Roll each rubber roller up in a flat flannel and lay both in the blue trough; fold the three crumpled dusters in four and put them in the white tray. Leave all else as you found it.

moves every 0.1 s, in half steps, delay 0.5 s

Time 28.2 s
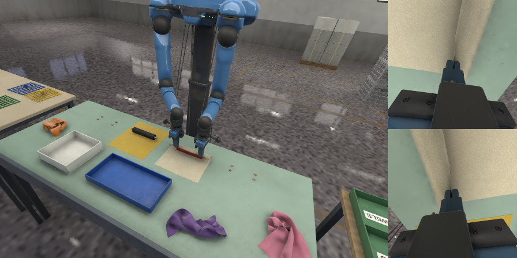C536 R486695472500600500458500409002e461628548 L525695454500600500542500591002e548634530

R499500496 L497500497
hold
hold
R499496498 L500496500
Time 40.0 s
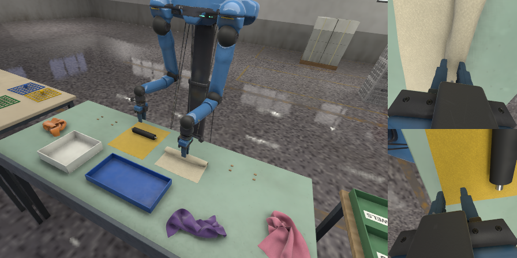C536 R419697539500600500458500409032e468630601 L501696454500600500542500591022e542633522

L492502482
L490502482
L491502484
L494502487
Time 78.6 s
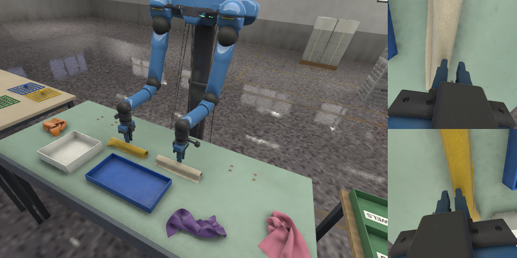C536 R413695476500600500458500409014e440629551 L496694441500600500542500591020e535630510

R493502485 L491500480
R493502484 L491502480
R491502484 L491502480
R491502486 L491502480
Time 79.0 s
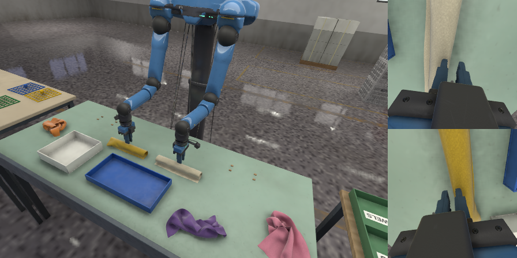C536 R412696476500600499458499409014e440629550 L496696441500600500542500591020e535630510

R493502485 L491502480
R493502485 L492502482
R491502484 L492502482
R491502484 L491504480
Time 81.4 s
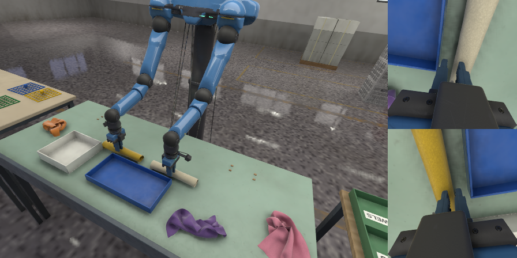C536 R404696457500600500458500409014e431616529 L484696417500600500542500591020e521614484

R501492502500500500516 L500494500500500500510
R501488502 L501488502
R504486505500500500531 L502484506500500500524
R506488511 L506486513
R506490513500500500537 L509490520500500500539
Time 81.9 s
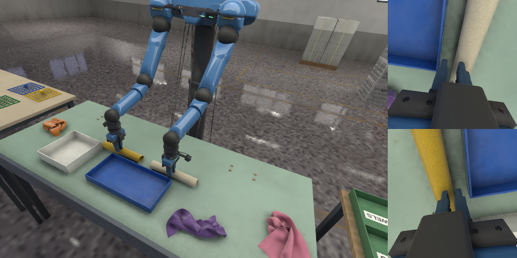C536 R403696457500600500458500409014e431616529 L484696417500600500542500591020e521614484

R507494515 L511494522
R507498515500500500518 L511498522500500500540
R505500509 L507502515500500500531
R502502506 L502502506
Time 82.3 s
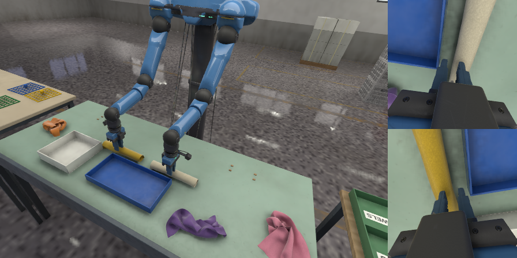C536 R404694457500600500458500409031e432617530 L485693417500600500542500591020e522615485

R501502502 L501502502
hold
hold
hold
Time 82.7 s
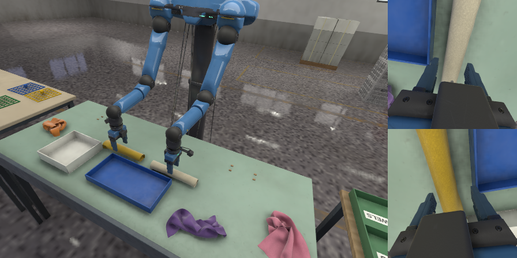C536 R405693460500600500458500409071e433620534 L487692422500600500542500591060e525619491

hold
hold
hold
L503498501
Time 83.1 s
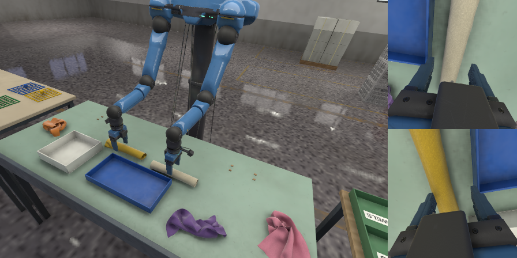C536 R405693461500600500458500409071e434620534 L487693423500600500542500591070e525620491

hold
hold
L500500500
hold
R501496504 L500504500494500502500
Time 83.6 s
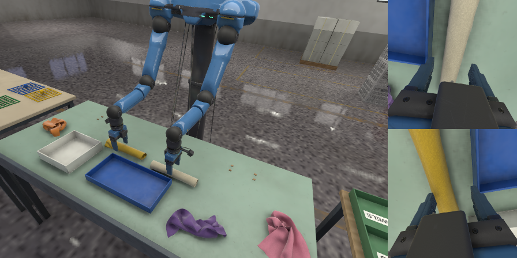C536 R405693461500600500458500409071e434620534 L487693423500600500542500591070e525620491

R501486510 L501512502487500506500
R501478516 L501520504484500507496
R502476520 L501522504484500507500
R504478526500504500500 L501522502489500506500
R506478532500510500500 L500524500
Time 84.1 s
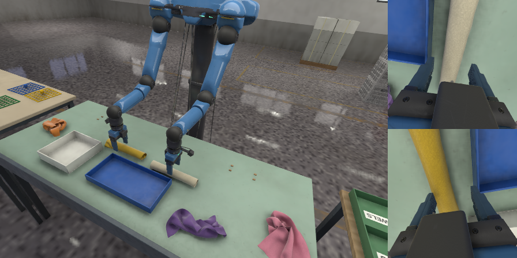C536 R405693461500600500458500409071e434620534 L487693422500600499542501591070e525620492

R509480539500520500500 L499524498
R511482547502530499500 L499522498
R511484553502536499500 L499518498
R512484557500536500500 L499512498
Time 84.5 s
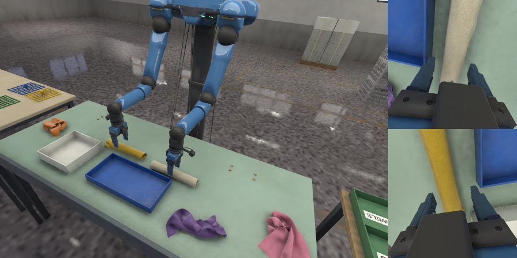C536 R406688464500600499458499409071e435623538 L488697423495599488541513590066e529624498

R511484560500536500500 L499506498498500501492
R508484563502536499500 L500502500
R505488561502536499500 L501500502500500500482
R502490558500534500500
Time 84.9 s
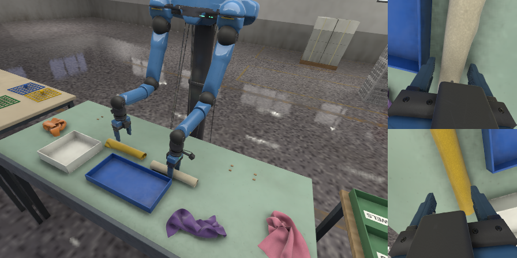C536 R408684474500600500442500419071e438627547 L487703423494599488541514590066e529624498

R502494552500528500500 L500500500500500500476
R503498541502524499500
R504500532502520499500 L500500500500500500493
R503500528500518500500
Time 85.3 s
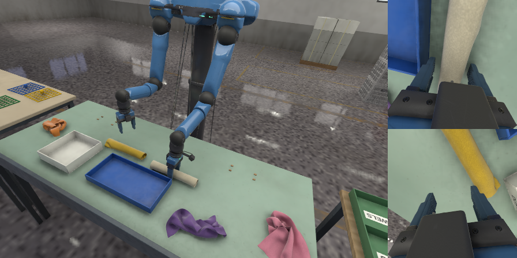C536 R410681486500600499424500435071e442631558 L487704422494599487541514590066e528624497

R504500524500514500500 L500500500500500500490
R503500516500510500500
R501500508500506500500
hold
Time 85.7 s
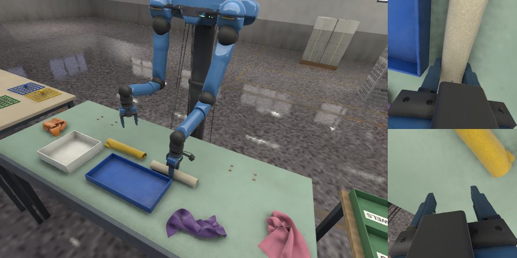C536 R410679498500600500410500456071e445633568 L487704422494599487541514590042e528624497

R500500500
hold
hold
hold
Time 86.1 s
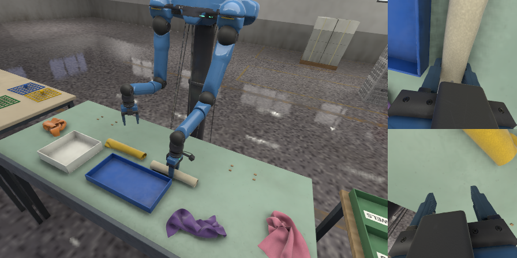C536 R411679502500600499406500465071e447634572 L487704422494599487541514590042e528624497

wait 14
L500492500
L500482500
L500474500
L498470501
L495464504
L487460504
L479458507
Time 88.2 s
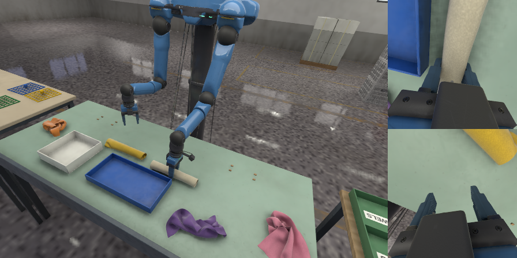C536 R411679502500600499406500465071e448634572 L487704422494599487541514590042e528624497

L474458511
L474464511
L480470509
L489480504
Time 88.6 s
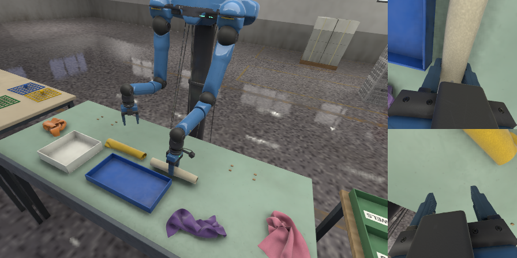C536 R411679502500600499406500465071e448634572 L487698423494599487541514590042e529625499

L496492501
hold
hold
hold
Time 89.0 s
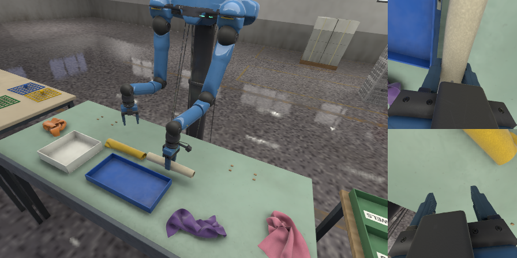C536 R411679502500600499406500465071e448634572 L482690424494599487541514590042e527625500

hold
L503496501
L504496501 B500500498
L506496500 B500500497
L508496499499498498500 B500500496
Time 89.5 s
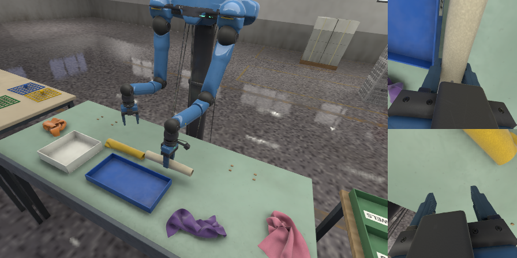C536 R411679502500600499406500465071e448634572 L480688425494599487541514590042e527624500

L512496498 B500500495
L514496498500498500500 B500500494
L516496497500496500500 B500500493
L516498499500496500500 B500500492
L518498498500496500500 B500500491
L522496497500496500500 B500500490
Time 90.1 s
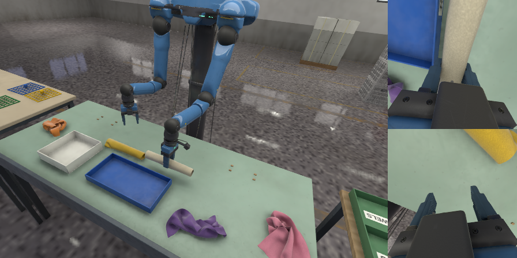C536 R410679503500600499406500466071e448634573 L480688425495599487542514590042e527625500

L524496496500496500500 B500500488
L527496498500496500500 B500500487
L528496497500494500500 B500500487
L532496494500494500500 B500500486
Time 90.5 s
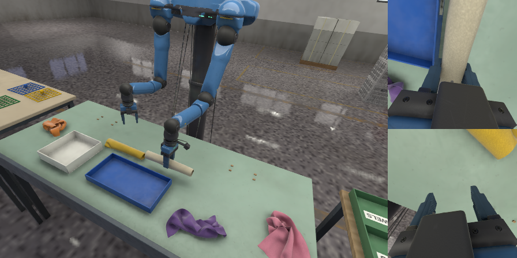C536 R409679505500600499405500468071e447634574 L480688425495599487541514590042e526625500

L532496494498494501500 B500500485
L534498495498494501500 B500500484
L536496495500494500500 B500500484
L536496495500492500500 B500500483
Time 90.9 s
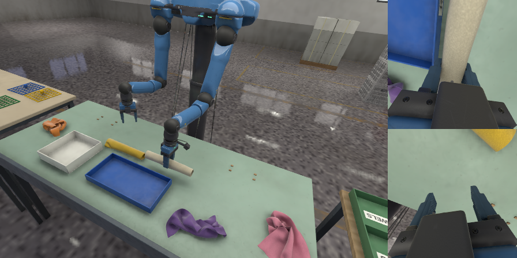C536 R406679509500600499404500472071e448634576 L480688425494599488542514590042e526626500

L539498496499492498500 B500500481
L541496495499492498500 B500500480
L542496493500492500500 B500500480
L544496492500492500500 B500499480
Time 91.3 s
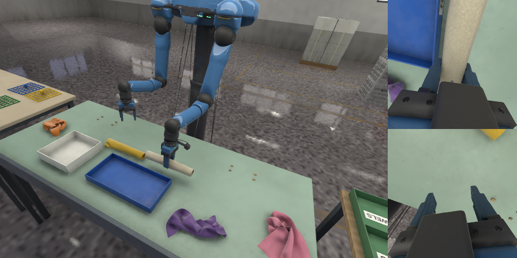C536 R403679513500600499403500476071e448634579 L480688425494599487541514590042e526627501

L544496494500492500500 B500499479
L546496493500492500500 B500500479
L546496493500492500500 B500501478
L548498493500490500500 B500500478
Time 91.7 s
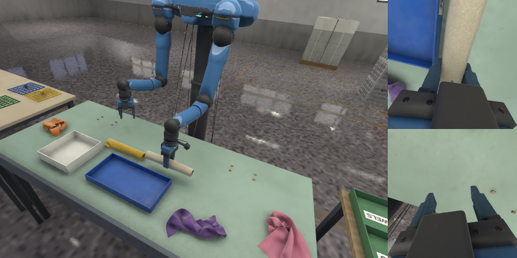C536 R400679520500600499402500482071e448634583 L480688425495599487541514590042e525629501

L550496492499490498500 B500500477
L550496492499490498500 B500500477
L548496493500490500500 B500500476
L550496492500490500500 B500500476
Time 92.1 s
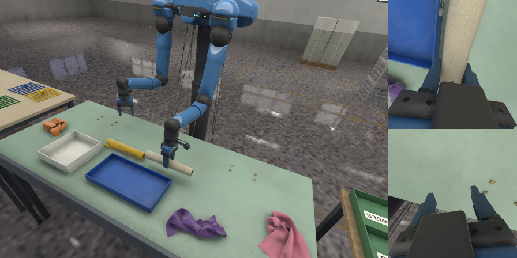C536 R396679527500600499401500488071e448634587 L480688425494599487541514590042e524630502

L552496492500492500500 B500500476
L553498493500492500500 B500500476
L553498493499490498500 B500500475
L552496492497490499500 B500500475
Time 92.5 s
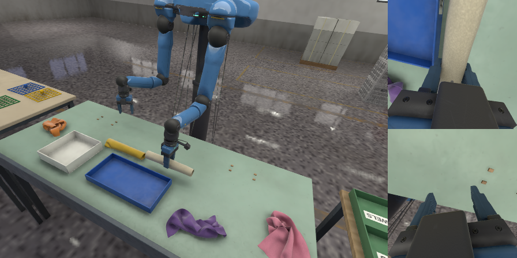C536 R394679535500600500400500495071e450634591 L481688425495599487541514590042e523631502

L552496492500490500500 B500499476
L551496494500490500500 B500499476
L550496492500490500500 B500500475
L552496492500490500500 B500501475
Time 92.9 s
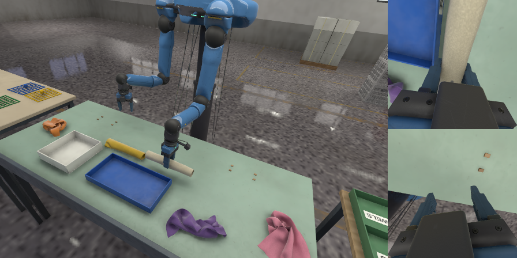C536 R391679544500600500400500503071e451634595 L481688425494599488542514590042e521632503

L552496492500490500500 B500500476
L550498492499490498500 B500500477
L550498492499490498500 B500500477
L549496495500490500500 B500500476
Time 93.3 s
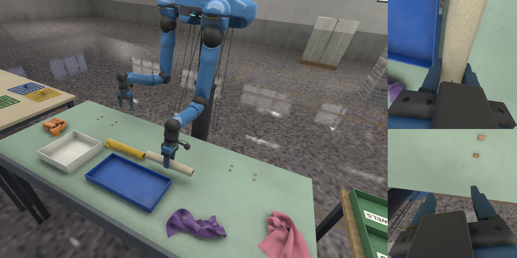C536 R389679553500600500401500510071e452634600 L480688425494599487542514590042e519632504

L549496495500492500500 B500500477
L548496493500492500500 B500500478
L546496491500490500500 B500500478
L546496491499490498500 B500500478
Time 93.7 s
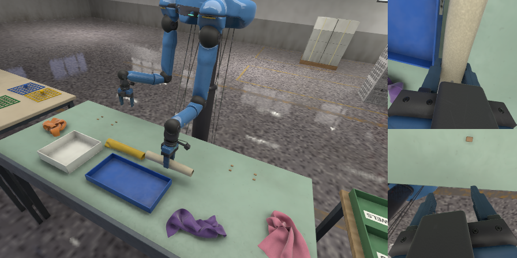C536 R387679562500600500402500518071e454634604 L480688425494599487541514590042e516633505

L544496494499492498500 B500500479
L542496495498492501500 B500499480
L540496493498492501500 B500500481
L540496493500492500500 B500500481
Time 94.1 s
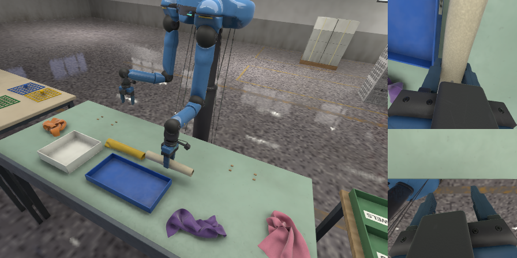C536 R387679570500600500403500525071e457634608 L481688425494599488542514590042e514633506

L540496493500494500500 B500500481
L538498494500494500500 B500500482
L534498495499492498500 B500500484
L532496496499494498500 B500500485
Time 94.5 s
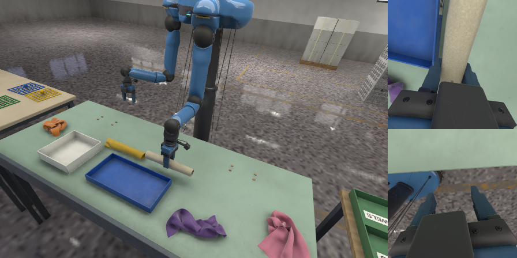C536 R387679577500600500405500530071e459634611 L480688425495599488541514590042e511634508

L530496496500494500500 B500500485
L530496496500494500500 B500500486
L528496495500494500500 B500500487
L526496496 B500500488
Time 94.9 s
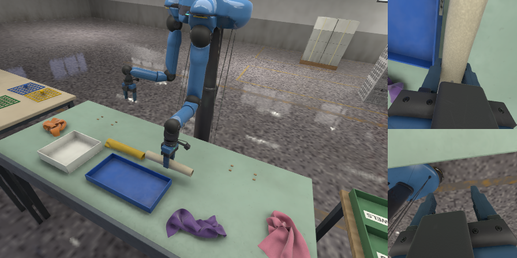C536 R387679586500600500407500536071e461634614 L480688425494599487542514590042e508634508

L524496496500496500500 B500500489
L522498497499496498500 B500500490
L518498498499496498500 B500500491
L516496499500496500500 B500500492
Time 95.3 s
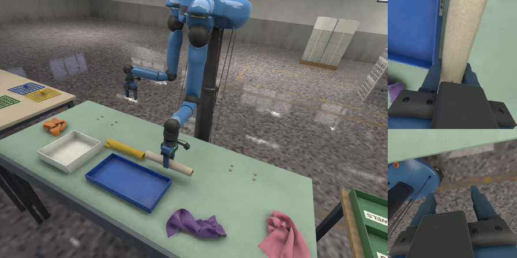C536 R388679591500600500409500541071e463634616 L480688425494599487541514590042e506634509

L514496498 B500500493
L512496498500498500500 B500500494
L510496499 B500500495
L508496499500498500500 B500500496
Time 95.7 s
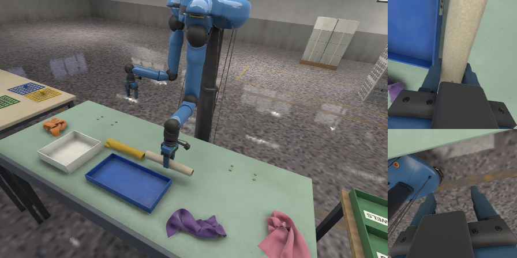C536 R388679595499600500410500544071e464634618 L480688425495599487542514590042e505634509

L506496498 B500500497
L504496499
hold
hold
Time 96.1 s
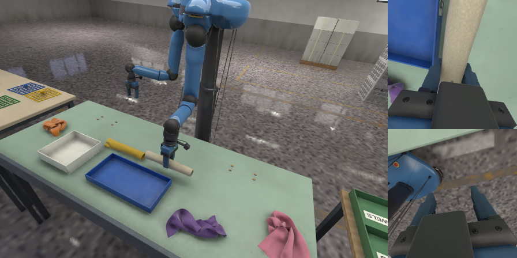C536 R389679598499600500411500546071e465634619 L480688425495599487542514590042e503634510

hold
hold
L475496489
L451498478
